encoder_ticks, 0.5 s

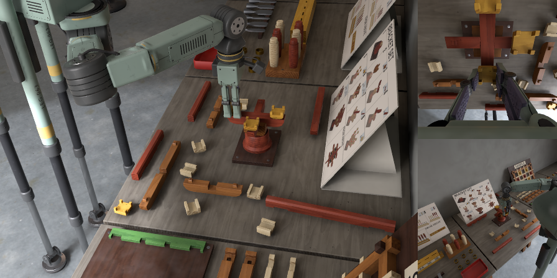R joints 51 103 -82 122 -75 90 55, 618 85 133, 1 0 -100, 29 -96 0, 33. Torso joints 587. Base. Camera 1242 -910 939, -46 64 -61, 84 53 -8
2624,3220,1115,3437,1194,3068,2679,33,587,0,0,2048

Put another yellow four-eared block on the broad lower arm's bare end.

2625,3220,1114,3438,1193,3067,2679,44,587,0,0,2048
